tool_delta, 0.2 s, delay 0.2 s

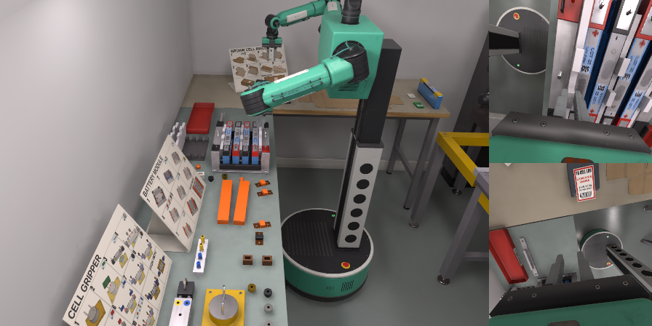R 165 705 2187, 1 100 0, 100 -1 -3, 26. L 93 903 1724, -1 100 0, -100 -1 3, 13. Base. Camera 1056, 1 55 84, 100 -1 0

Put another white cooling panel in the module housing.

R500500500 L500499525500500500487 B500500500
